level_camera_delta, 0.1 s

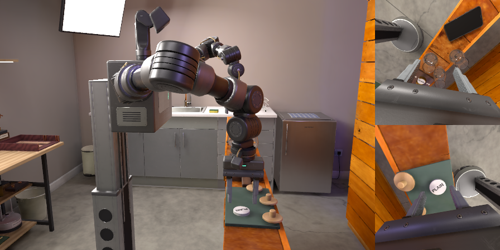R 153 377 805, 0 100 0, -99 0 14, 59. L 243 234 1537, 0 100 0, 96 0 29, 82. Base. Camera 1431, 0 19 98, 100 1 0

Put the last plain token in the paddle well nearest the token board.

R499504500500500500500 L500500500 B500500500
